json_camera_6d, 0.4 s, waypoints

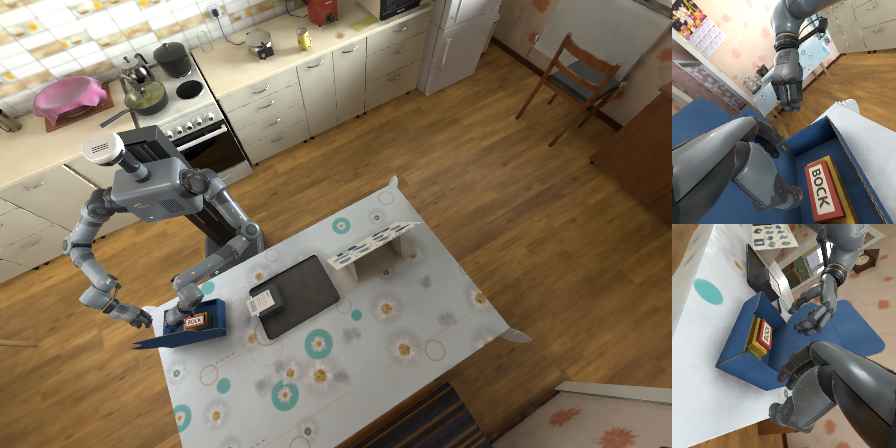R -849 436 1274, 14 76 63, 96 4 -26, 29, tips 17 24 123, 26 69 124, 6 70 124, -13 40 66. L -655 407 1243, -2 55 84, 89 -37 26, 51, tips 17 -15 124, 27 -81 125, 6 -84 124, -13 -40 67. Base. Camera 1403, -7 -44 -89
{"right": {"position": [-0.849, 0.436, 1.274], "rotation": [0.227, -0.647, 0.728, 0.964, 0.043, -0.262], "gripper": 0.029, "thumb": [0.017, 0.024, 0.123], "index": [0.026, 0.069, 0.124], "middle": [0.006, 0.070, 0.124], "ring": [-0.013, 0.040, 0.066]}, "left": {"position": [-0.655, 0.407, 1.243], "rotation": [-0.456, -0.749, 0.480, 0.890, -0.372, 0.263], "gripper": 0.051, "thumb": [0.017, -0.015, 0.124], "index": [0.027, -0.081, 0.125], "middle": [0.006, -0.084, 0.124], "ring": [-0.013, -0.040, 0.067]}, "base": [0.000, 0.000, 0.000]}

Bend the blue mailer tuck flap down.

{"right": {"position": [-0.801, 0.447, 1.282], "rotation": [-0.036, -0.563, 0.826, 0.988, -0.146, -0.056], "gripper": 0.031, "thumb": [0.016, 0.023, 0.123], "index": [0.026, 0.071, 0.125], "middle": [0.006, 0.071, 0.125], "ring": [-0.013, 0.040, 0.067]}, "left": {"position": [-0.655, 0.390, 1.186], "rotation": [-0.710, -0.542, 0.450, 0.704, -0.520, 0.484], "gripper": 0.034, "thumb": [0.017, -0.023, 0.123], "index": [0.026, -0.071, 0.125], "middle": [0.006, -0.073, 0.124], "ring": [-0.014, -0.040, 0.067]}, "base": [0.000, 0.000, 0.000]}
